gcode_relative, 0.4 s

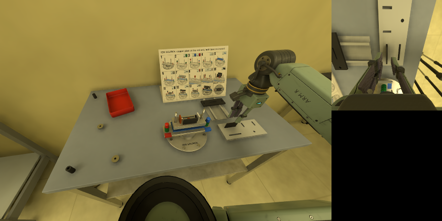R 589 -308 940, 0 1 -100, -98 -20 0, 22. Base. Head 2 45. Camera 237 2 1329, 70 2 -71, 3 -100 0

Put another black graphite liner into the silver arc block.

G91 G1 X0.1 Y-0.1 Z-2.4
